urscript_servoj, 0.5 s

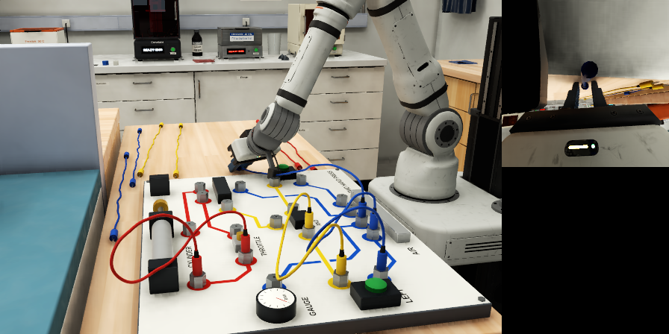R joints -8 22 131 -80 49 -36, 510 -102 15, 29 -71 -64, 93 38 0, 22. Torso joints 393. Base. Camera 701 1074 402, -18 -93 -31, -98 19 0
servoj([-0.1457, 0.3862, 2.2786, -1.3984, 0.8573, -0.6293])
rq_move(203)
set_torso([0.393])
set_base([0.000, 0.000, 0.0000])

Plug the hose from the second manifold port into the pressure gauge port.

servoj([-0.1479, 0.3694, 2.2758, -1.3735, 0.8548, -0.6571])
rq_move(254)
